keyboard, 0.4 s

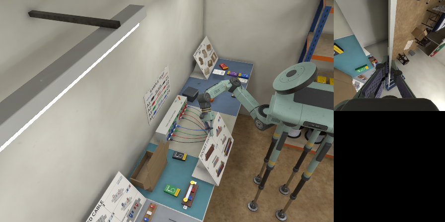R 198 1257 1036, 14 72 -68, 79 -49 -36, 3. Base. Camera 1517, -6 70 71, 100 8 0

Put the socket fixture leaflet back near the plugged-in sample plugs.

> d23 r19 w65 e3 x2
